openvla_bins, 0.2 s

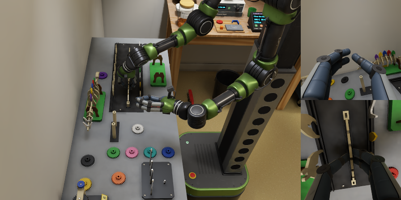R -117 -74 1500, 3 56 83, 100 -3 -1, 1, tips 0 -9 146, 12 9 147, -12 9 147. L -44 3 1133, -99 -13 -11, -4 -44 90, 3, tips 0 11 146, 12 -10 147, -12 -10 147. Base. Camera 1945, 5 -69 -72

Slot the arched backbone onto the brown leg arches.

128 125 125 128 128 128 0 128 141 118 128 116 122 128 117 121 128 128 128 128 128 128 6 128 128 128 128 128 128 128 128 128 128 128 128
